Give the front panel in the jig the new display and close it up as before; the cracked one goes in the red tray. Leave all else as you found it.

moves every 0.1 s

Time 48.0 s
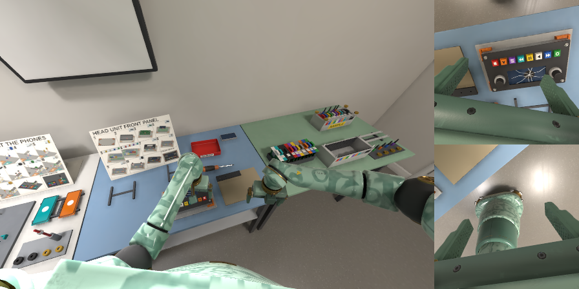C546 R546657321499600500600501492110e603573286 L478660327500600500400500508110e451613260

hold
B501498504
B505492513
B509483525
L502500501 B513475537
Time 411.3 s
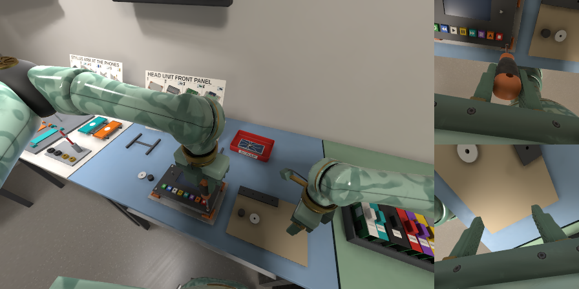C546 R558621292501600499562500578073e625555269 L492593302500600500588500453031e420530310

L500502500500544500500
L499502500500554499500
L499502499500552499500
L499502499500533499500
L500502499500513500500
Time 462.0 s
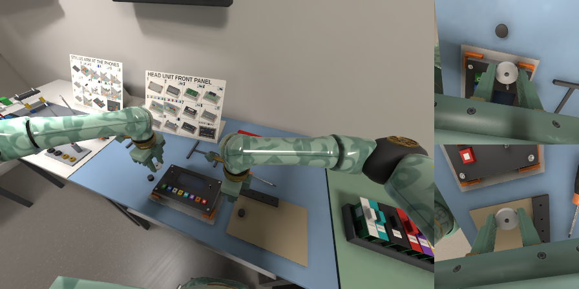C546 R510621312501600499534501594032e581559299 L446622337499600500535500594032e390549294

R456500528 L536503494500500499500
R459501526502500501500 L517507497
R472504517 L505509499
R488508507 L501507499
R498509502 L501504499
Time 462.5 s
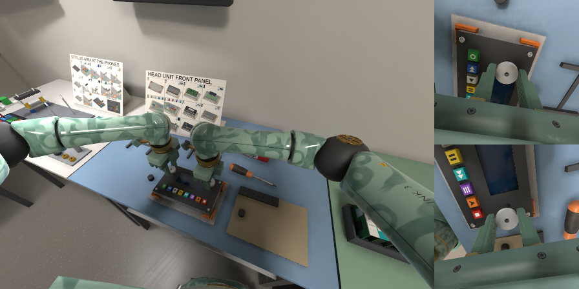C546 R493623322500600500534500594032e562561301 L456625336500600500535500594032e397552298

R501507500
R500504499
L499499500
hold
hold
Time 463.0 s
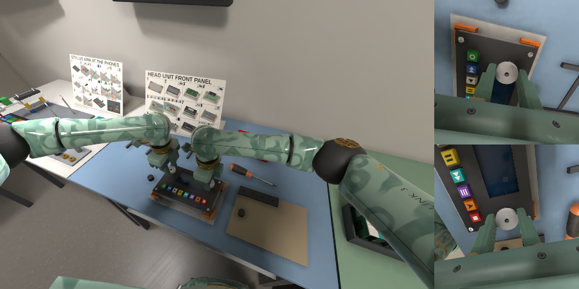C546 R493625322500600500534500594032e562562301 L456625336500600500535500594032e396552298

hold
hold
R500503501 L500502500
R500506502 L499505501
R499506501 L499506501
R499505499 L500505500
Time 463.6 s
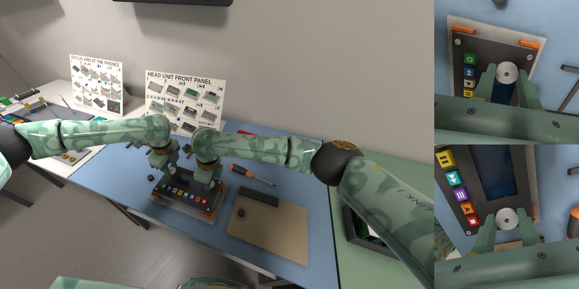C546 R492627323500600500534500594032e561564300 L455627336500600500535500594032e396553298

R500505499 L500505499
R500505499 L500505499
R500504500
L500501500
hold
hold
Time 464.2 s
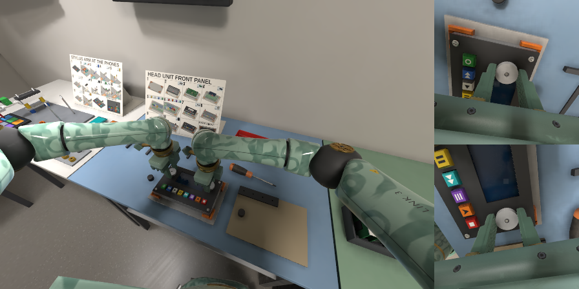C546 R492629323500600500534500594032e561565300 L455629336500600500535500594032e397554298

R500503500 L500503499
R500506500 L500506499
R500507500 L500507500
R500507499 L500507500
L500504500
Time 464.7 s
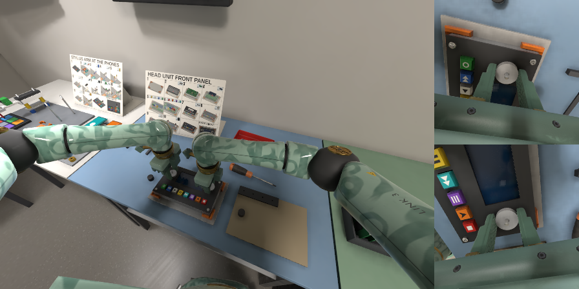C546 R492632323500600500534500594032e560567299 L455632336500600500535500594032e397556298

R500501500500500500518 L500501500500500500518
hold
hold
hold
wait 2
R500486498 L498485499
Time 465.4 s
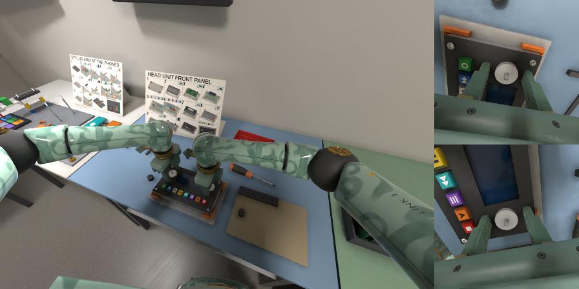C546 R493632323500600500534500594050e560567299 L455633336500600500535500594050e397556298

R504474496 L493473499500500500497
R518481486 L475484500
R532496476500500500496 L458503500500500500495
R540505470 L448513501
R542508468 L449514501e476499477
